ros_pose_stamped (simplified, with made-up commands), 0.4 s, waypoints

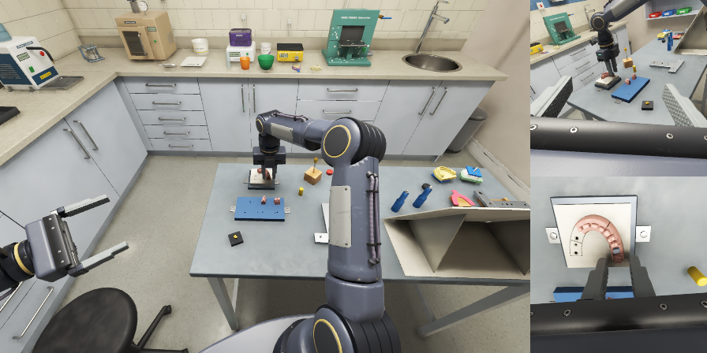R 594 -267 59, 0 0 -100, -34 -94 0, 26. L 411 169 247, 27 -96 -7, -93 -24 -29, 110. Base. Camera 49 -31 643, 66 -27 -70, -38 -93 0
right_pose: {position: {x: 0.5937, y: -0.2669, z: 0.0590}, orientation: {x: -0.985, y: 0.171, z: 0.001, w: 0.002}}
right_gripper: {position: 0.0258}
left_pose: {position: {x: 0.4108, y: 0.1690, z: 0.2475}, orientation: {x: 0.512, y: -0.523, z: 0.597, w: 0.329}}
left_gripper: {position: 0.1100}
base: {forward: 0.0000, left: 0.0000, turn_left: 0.000}

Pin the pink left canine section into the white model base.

right_pose: {position: {x: 0.5560, y: -0.2419, z: 0.0817}, orientation: {x: -0.979, y: 0.205, z: 0.001, w: 0.002}}
left_pose: {position: {x: 0.4107, y: 0.1691, z: 0.2475}, orientation: {x: 0.512, y: -0.523, z: 0.597, w: 0.329}}
base: {forward: -0.0001, left: 0.0000, turn_left: 0.000}
